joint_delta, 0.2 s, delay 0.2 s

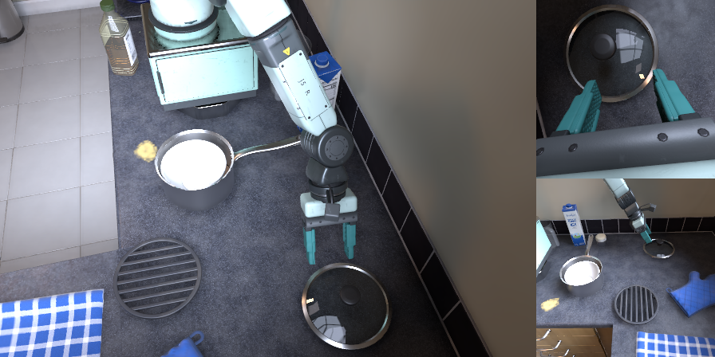R joints -8 58 19 93 -90 25 -78, 605 147 104, 51 -4 -86, -8 -100 0, 64. Camera 975 -74 884, -58 15 -80, 24 97 1

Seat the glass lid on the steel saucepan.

R479571502374529513439500
